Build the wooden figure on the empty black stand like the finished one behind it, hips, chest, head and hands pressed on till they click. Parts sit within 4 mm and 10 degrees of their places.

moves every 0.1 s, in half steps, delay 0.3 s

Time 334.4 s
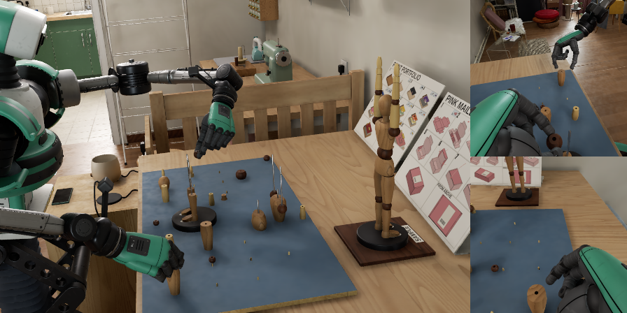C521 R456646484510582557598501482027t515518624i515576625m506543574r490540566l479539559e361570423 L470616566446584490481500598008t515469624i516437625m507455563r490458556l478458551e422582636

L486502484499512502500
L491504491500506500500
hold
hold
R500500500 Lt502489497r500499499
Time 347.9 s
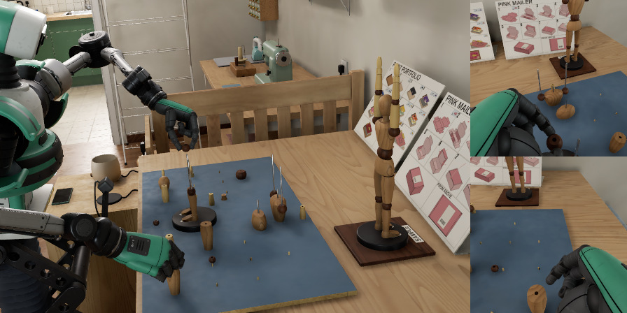C521 R457646484510582557598501483027t515518624i515576625m506543574r490540566l479539559e361570423 L462615572509584447401499483008t515469624i516438625m507455562r490457556l478459551e389564667

R514540516 L501512503
R511552513t500503500i500498500 L502514501
R507546508t500502500 L500518500
R503530504t501506499i501494499m500500498r500501499l500500499 L500524500
R500514500t500504500i500496500m500501500r499500500l501500500 L497534501
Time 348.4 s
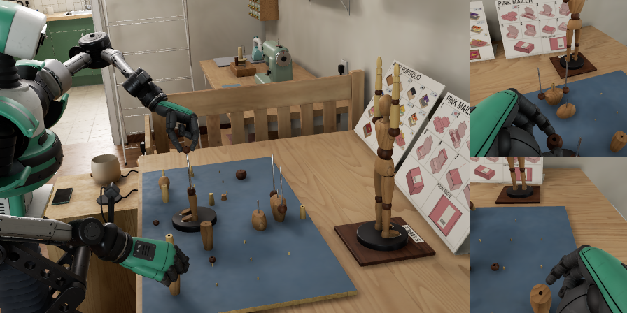C521 R459653487510582557598501483026t515518624i515576625m506543574r490540566l479539559e366577422 L462617573509584447401499483007t515469624i516438625m507455562r490457556l478459551e389565667

Ri500496500 L499546502
R497502501t499502501i499498501m500500501r500500501l500500501 L500564500
Rt500503500i500496500 L500574500e514530499
R500500500t500503500i500496500 L500574500e515528497
Rt500504500i500494500 L500560500
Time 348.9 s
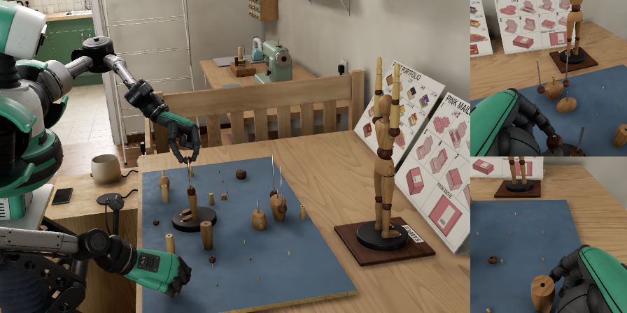C521 R459658487510582557598500482019t515523624i515570625m506544574r490540566l479539559e368580421 L462627573509584447401499483007t516469624i516438625m507455562r490457556l478459551e391570667

Rt500504500 L500544500
Ri500495500 L500526500t501491497i501509497
Rt500503499i500496499 L499512502t500497499i500503499
Rt501508498i501491497m500500497r500500497l501500498 L500504500t500501500i500499500
Rt501513497i502488496 Lt500501500i500499500
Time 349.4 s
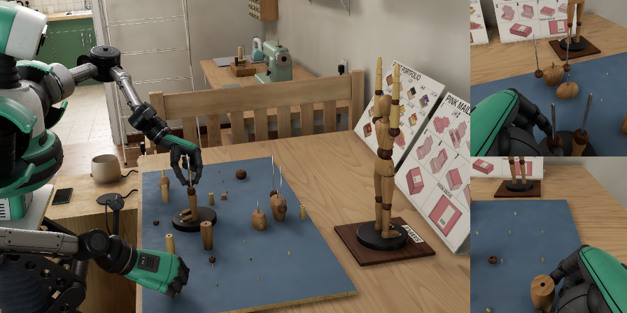C521 R459658487510582557598500482013t515527625i515566626m506543574r490540566l478539560e368580421 L462641573508584446401499483008t516469624i516438625m507455562r490457556l478459551e394576666

Rm500500497l501500497 Lt500502500i500498500
Rt501514497i502488497m500500497r500500497l501500497 Lt500502500i500498500
Rm500500497 Lt500505500i500494500m500500502r500501501l500501501
Rm500500497r500500497l500500498 Li500495500m500501506r500500503
Rm500500497r500500497l500500498 Lm500502507r500502506l501502505
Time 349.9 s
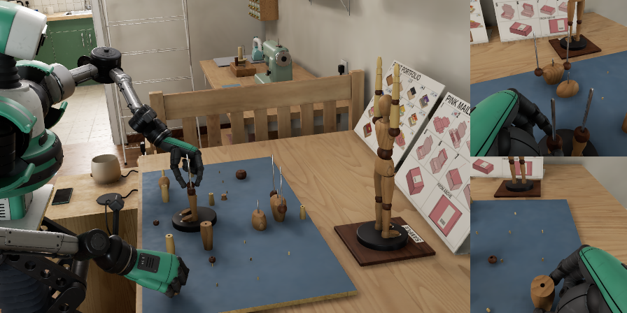C521 R459658487510582557598501482011t515527624i516564625m506544571r490540563l479539557e368580421 L462642573509584446401499483012t515472624i515435625m507455562r490457556l478459551e394577666

Lm500501507r500501504l501501504
Rm500500497r500501497l500501498 Lm499500506r500502506
Lr500501505l501501503
Rm500500497l500501498 Lr500501503
Rm500501498r499501498 Lm500500502r500500502l501501503
